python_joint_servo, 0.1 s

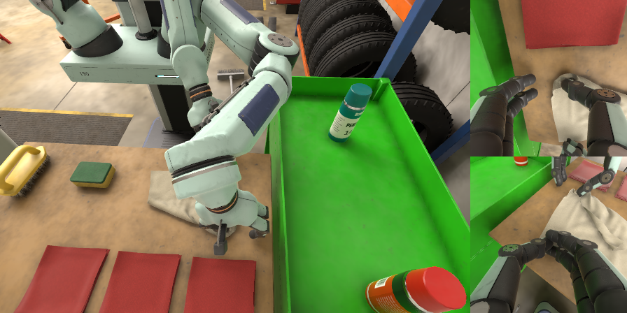R joints -90 83 -43 97 140 11 -7, 497 367 829, 60 38 -70, 53 -85 0, 0, tips 0 -3 173, 15 4 177, -15 3 176. L joints 44 83 88 69 122 -134 -16, 689 417 828, -7 15 -99, 4 -99 -16, 45, tips 0 35 176, 15 -33 178, -15 -33 178. Torso joints 491. Camera 872 433 1345, -60 -6 -80, -8 100 -2
right.servo_j([-1.570, 1.446, -0.750, 1.688, 2.437, 0.195, -0.114])
right.gripper.move(0.000)
right.move_thumb(0.000, -0.003, 0.173)
right.move_index(0.015, 0.004, 0.177)
right.move_middle(-0.015, 0.003, 0.176)
left.servo_j([0.773, 1.447, 1.529, 1.203, 2.134, -2.343, -0.281])
left.gripper.move(0.045)
left.move_thumb(0.000, 0.035, 0.176)
left.move_index(0.015, -0.033, 0.178)
left.move_middle(-0.015, -0.033, 0.178)
torso.move(0.491)

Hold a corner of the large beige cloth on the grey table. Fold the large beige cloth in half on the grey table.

right.servo_j([-1.566, 1.454, -0.743, 1.684, 2.436, 0.195, -0.113])
right.move_thumb(0.000, 0.018, 0.161)
right.move_index(0.015, -0.015, 0.167)
right.move_middle(-0.015, -0.014, 0.167)
left.servo_j([0.771, 1.448, 1.529, 1.199, 2.132, -2.343, -0.283])
left.gripper.move(0.046)
left.move_thumb(0.000, 0.036, 0.177)
